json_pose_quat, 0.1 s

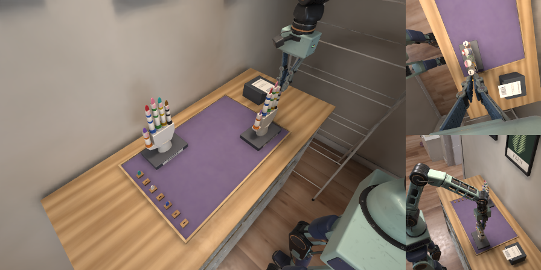R 447 -210 244, 0 0 -100, 100 -5 0, 6. Base. Camera 219 416 658, 47 -47 -75, -71 -71 0
{"arm": {"position": [0.447, -0.210, 0.244], "rotation": [0.001, -0.726, -0.688, 0.001], "gripper": 0.006}, "base": [0.000, 0.000, 0.000]}

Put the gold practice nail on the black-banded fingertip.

{"arm": {"gripper": 0.012}}
